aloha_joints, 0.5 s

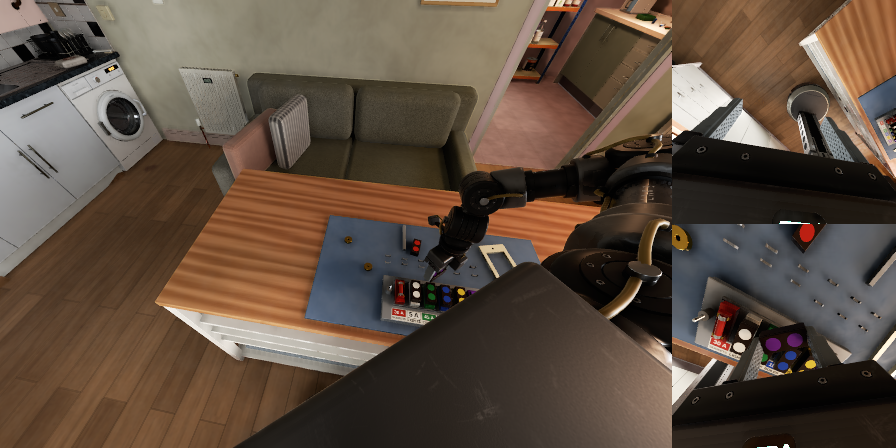R joints 70 80 -103 125 -64 -21 -53, 292 -463 107, 0 0 -100, 7 -100 0, 59. L joints -20 147 26 92 -79 51 122, 463 432 568, 0 0 -100, 0 -100 0, 110. Torso joints 868. Base. Head -29 50. Camera 118 -37 740, 57 -31 -76, -48 -88 0
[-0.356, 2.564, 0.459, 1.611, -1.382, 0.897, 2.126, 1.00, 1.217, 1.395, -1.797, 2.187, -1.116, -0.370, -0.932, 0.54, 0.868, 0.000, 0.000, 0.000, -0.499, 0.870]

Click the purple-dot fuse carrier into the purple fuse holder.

[-0.356, 2.564, 0.459, 1.611, -1.382, 0.897, 2.126, 1.00, 1.161, 1.549, -1.812, 2.236, -1.036, -0.390, -1.426, 0.45, 0.868, 0.000, 0.000, 0.000, -0.499, 0.870]
